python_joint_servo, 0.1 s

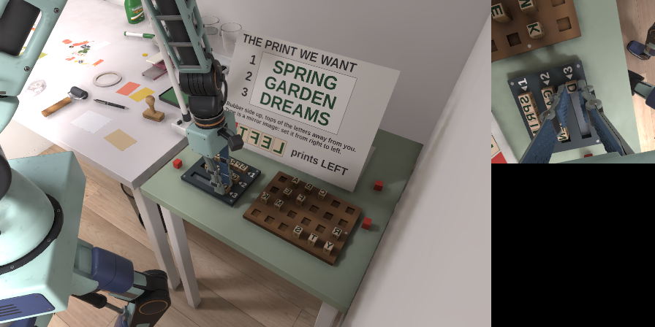R joints -27 38 8 124 -35 20 -68, 373 197 41, 8 -8 -99, -71 -70 0, 17. Torso joints 355. Base. Camera 316 -364 673, 14 69 -71, 98 -21 -1
arm.servo_j([-0.470, 0.671, 0.145, 2.164, -0.615, 0.348, -1.180])
arm.gripper.move(0.017)
torso.move(0.355)
base.move(0.000, 0.000, 0.000)

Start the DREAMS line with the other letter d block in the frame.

arm.gripper.move(0.028)
